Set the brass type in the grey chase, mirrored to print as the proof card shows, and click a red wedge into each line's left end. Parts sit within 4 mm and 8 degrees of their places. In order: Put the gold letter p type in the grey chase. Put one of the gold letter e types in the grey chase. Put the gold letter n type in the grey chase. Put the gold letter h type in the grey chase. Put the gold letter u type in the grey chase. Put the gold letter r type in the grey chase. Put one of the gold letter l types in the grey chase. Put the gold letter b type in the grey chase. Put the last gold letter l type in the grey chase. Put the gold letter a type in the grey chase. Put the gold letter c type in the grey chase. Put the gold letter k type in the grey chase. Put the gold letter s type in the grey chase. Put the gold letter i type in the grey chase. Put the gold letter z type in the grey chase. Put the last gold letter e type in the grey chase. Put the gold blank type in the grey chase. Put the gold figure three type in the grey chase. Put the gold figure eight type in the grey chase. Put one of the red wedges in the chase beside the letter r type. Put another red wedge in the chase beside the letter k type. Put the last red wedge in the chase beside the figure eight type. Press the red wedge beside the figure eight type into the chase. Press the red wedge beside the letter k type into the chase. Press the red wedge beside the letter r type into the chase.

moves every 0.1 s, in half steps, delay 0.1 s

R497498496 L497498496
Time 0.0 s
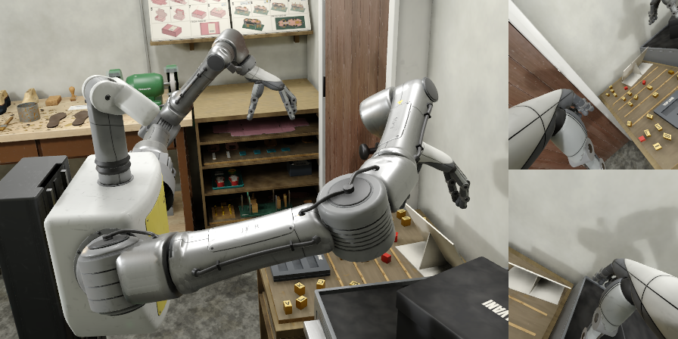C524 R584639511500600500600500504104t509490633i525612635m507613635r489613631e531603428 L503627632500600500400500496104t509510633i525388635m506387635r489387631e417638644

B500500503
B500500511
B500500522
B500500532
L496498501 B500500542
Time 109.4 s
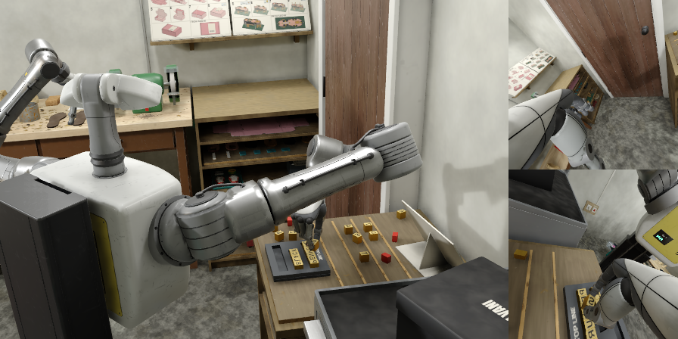C524 R522689556509599507428512431007t516535634i518567635m507548568r489546560e562608501 L365627650500600500437500422104t509510633i525388635m506387635r489387631e299638594

R433500470506574497500t503521493i502479492e513488451
R433504470506572497500t503521493e510486455
R439510471506568497500t503521493e507488462
R453514476504552497500
R469514486502534500500
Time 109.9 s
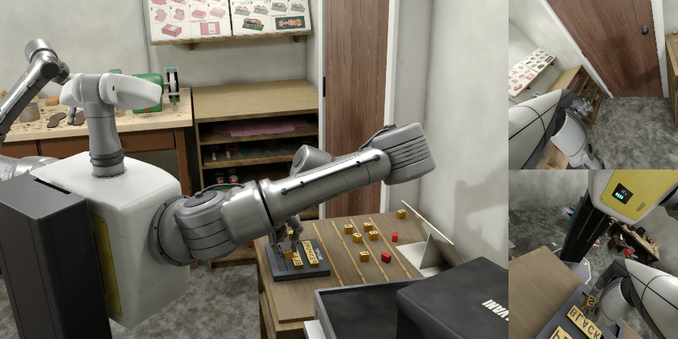C524 R508691550517598504404518479007t516535634i518567635m507548568r489546560e564604491 L365627650500600500437500422104t509510633i525388635m506387635r489387631e299638594

R486510492500518502500
R497504494500506502500
hold
hold
R499510496
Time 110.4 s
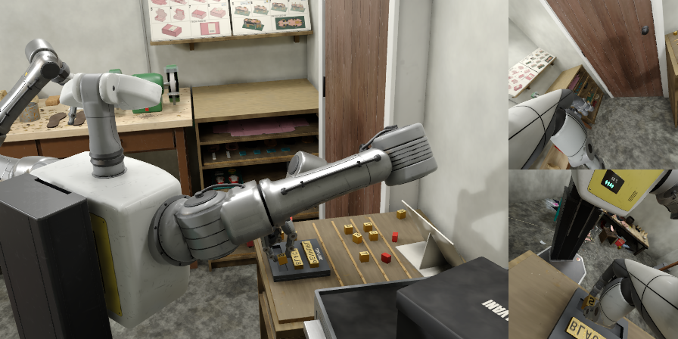C524 R506693549517598503402517487007t516535634i518567635m507548568r489546560e564604490 L365627650500600500437500422104t509510633i525388635m506387635r489387631e299638594

R501520494500502502500
R503520495
R503514495502502500500
R497508496
R495502497
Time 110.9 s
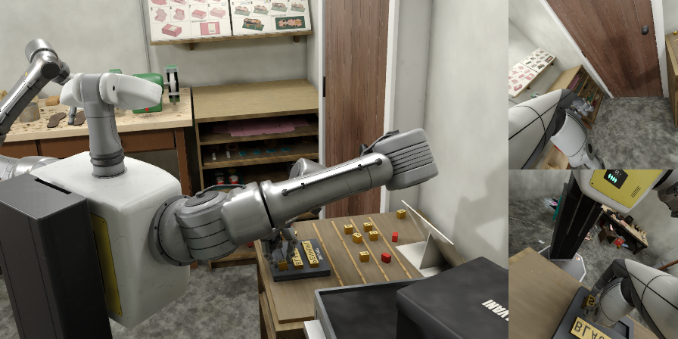C524 R506697548517599503402517488007t516535634i518567635m507548568r489546560e565607490 L365627650500600500437500422104t509510633i525388635m506387635r489387631e299638594

R499502496498500509500
R507504495497500519500
R511508496498500523500
R509508494498500523500
R506504497499500515500
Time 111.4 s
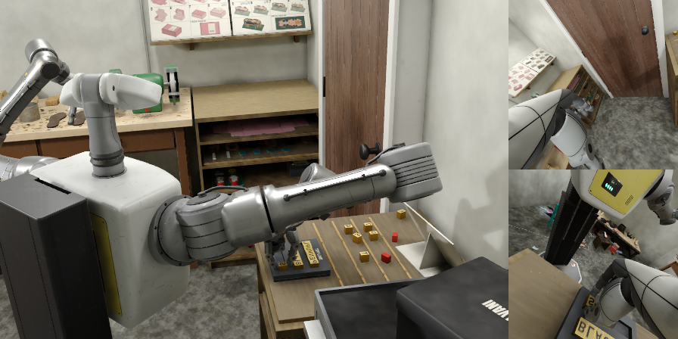C524 R507699548500600501401500488007t516535634i517567635m507548568r489546560e567614486 L365627650500600500437500422104t509510633i525388635m506387635r489387631e299638594

hold
hold
hold
Rt503516495i502485495
Rt501505499i501495499
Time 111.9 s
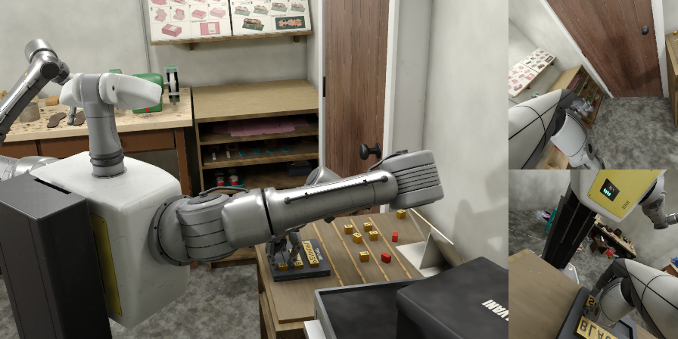C524 R507699548500600500401500488007t516535634i517567635m507548568r489546560e567615485 L365627650500600500437500422104t509510633i525388635m506387635r489387631e299638594

Rt500499500i500501500
hold
Ri500501500
Rt500499500
Rt500497500i500503500
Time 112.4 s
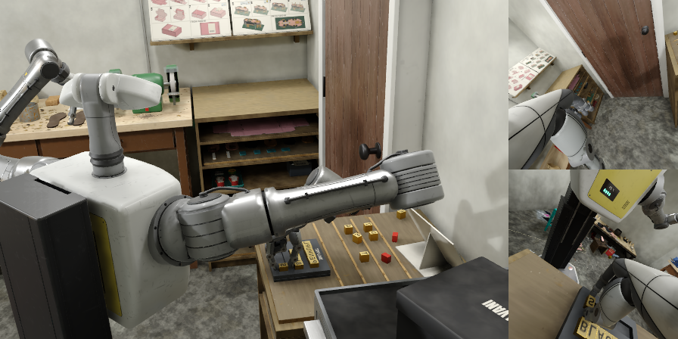C524 R507699548500600500401500488010t516533634i518569636m507548568r489546560e567615485 L365627650500600500437500422104t509510633i525388635m506387635r489387631e299638594

Rt500496500i500504500
Rt499496500i500504500
Rt499495500i500502500
R502496498i500499500
R502480498t499495500
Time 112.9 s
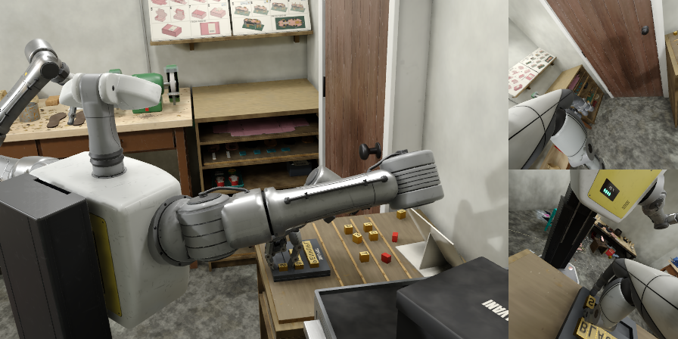C524 R507698548500600500401500488014t515530634i518572636m507548568r489546560e567615485 L365627650500600500437500422104t509510633i525388635m506387635r489387631e299638594

R500466502500498500500t499495500
R497464519500484500500t500498500
R496472544500468500500t500501500i499500500m500499505r500498504
R492482577500448500500i499501500m500499506r500499506
R489492604500432500500m500500506r500499507
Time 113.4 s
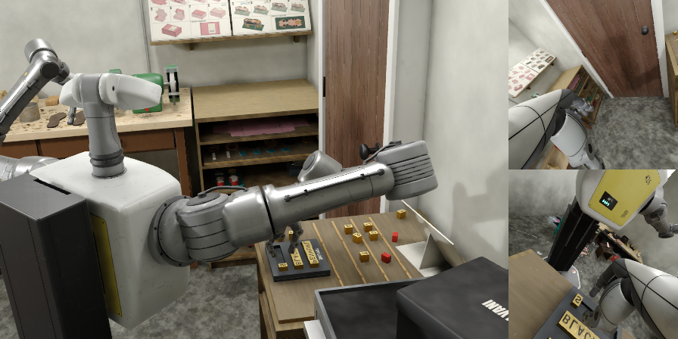C524 R506691561499600501409499459016t515528634i517572636m507547573r489545565e564614498 L365627650500600500437500422104t509510633i525388635m506387635r489387631e299638594

R489496614500424498500m500500503r500499506
R487498612502424498500m499500502r500499505e413510655
R487496612502424498500m499500502
R488498610502422498500m500500502
R490504610502424498500m500500502
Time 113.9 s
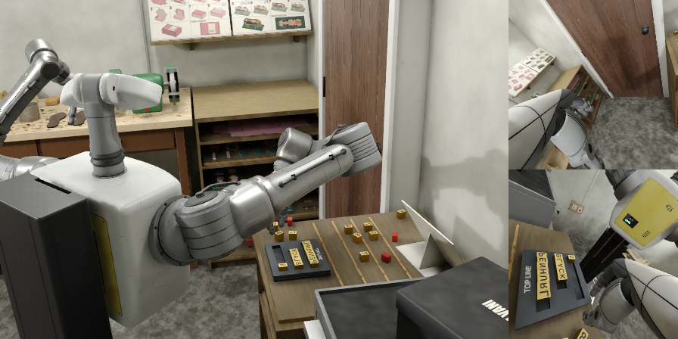C524 R503691589498600500451499413016t515528634i517573636m507547576r489544571e540618538 L365627650500600500437500422104t509510633i525388635m506387635r489387631e299638594

R491510603504430497500m500500502
R492512577503446495500m500500502
R494514546503464495500m500500502
R500510520504482497500m500500502
Rm500500502
